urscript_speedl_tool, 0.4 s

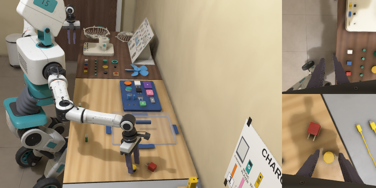R 71 1060 975, 18 98 -8, -42 0 -91, 59. L -449 929 2081, 0 100 1, 96 0 28, 26. Base. Camera 1091, 5 55 84, 100 -10 0

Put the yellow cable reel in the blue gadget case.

speedl(in_tool([0.000, 0.000, 0.000, -0.01, 0.02, 0.00]), a=5) # right
rq_move(208) # right
speedl(in_tool([0.000, 0.000, 0.000, 0.00, 0.00, 0.00]), a=5) # left
rq_move(204) # left
set_base([0.000, 0.000, 0.000])
